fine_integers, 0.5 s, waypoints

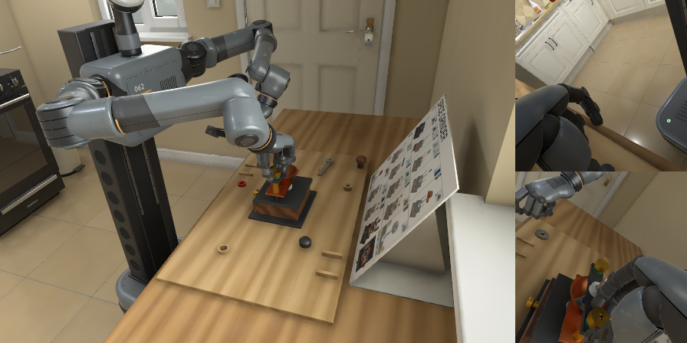R 613 -131 151, -3 13 -99, 4 99 13, 23, tips 16 27 124, 25 67 125, 6 66 125, -13 41 66. L 380 120 51, 0 1 -100, 33 94 1, 30, tips 17 -15 108, 27 -78 109, 6 -44 74, -13 -40 66. Base. Camera 1003 -778 610, -48 71 -52, 85 53 -7
61269,-13100,15055,-587,-31015,-2050,2317,1646,2698,12370,2535,6715,12455,560,6615,12482,-1314,4056,6647,37970,11984,5087,-5290,-30920,-127,2969,1729,-1467,10788,2683,-7800,10918,560,-4372,7439,-1312,-4037,6642,0,0,0

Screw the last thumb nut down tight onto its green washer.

61096,-13012,15074,-13428,-27402,-1622,384,1832,4445,11866,2429,5795,12239,560,5592,12074,-1314,4056,6347,37901,11959,5127,-5291,-30930,-137,3004,1732,-1416,10835,2651,-7808,10912,560,-4374,7450,-1332,-4032,6619,-1,3,-2
